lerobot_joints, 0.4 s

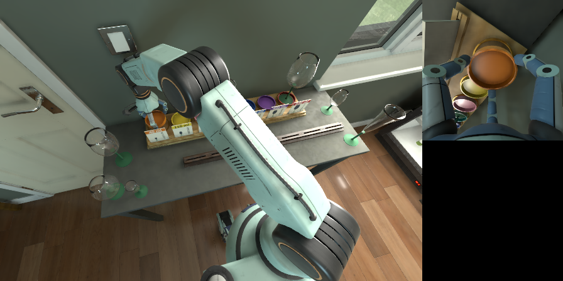R joints -31 54 63 -4 58 33, 535 336 81, -2 0 -100, 100 0 -2, 85, tips 0 -51 146, 44 24 146, -44 24 147. Torso joints 286. Base. Head -14 62. Camera 34 195 717, 45 -11 -88, -24 -97 0
{"j1.pos": -31.2, "j2.pos": 53.6, "j3.pos": 62.9, "j4.pos": -4.0, "j5.pos": 58.2, "j6.pos": 33.3, "grip.pos": 60, "thumb_x.pos": 0.0, "thumb_y.pos": -51.1, "thumb_z.pos": 146.5, "index_x.pos": 44.1, "index_y.pos": 24.0, "index_z.pos": 146.4, "middle_x.pos": -44.2, "middle_y.pos": 23.8, "middle_z.pos": 146.5, "t1.pos": 285.8, "forward.pos": 0.0, "left.pos": 0.0, "turn_left.pos": 0.0, "pan.pos": -13.8, "tilt.pos": 62.2}

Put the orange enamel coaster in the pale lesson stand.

{"j1.pos": -31.0, "j2.pos": 56.4, "j3.pos": 62.8, "j4.pos": -4.0, "j5.pos": 55.1, "j6.pos": 33.2, "grip.pos": 49, "thumb_x.pos": 0.0, "thumb_y.pos": -37.7, "thumb_z.pos": 144.9, "index_x.pos": 21.3, "index_y.pos": 13.7, "index_z.pos": 142.4, "middle_x.pos": -21.3, "middle_y.pos": 13.5, "middle_z.pos": 142.5, "t1.pos": 285.8, "forward.pos": 0.0, "left.pos": -0.1, "turn_left.pos": 0.0, "pan.pos": -13.6, "tilt.pos": 62.2}
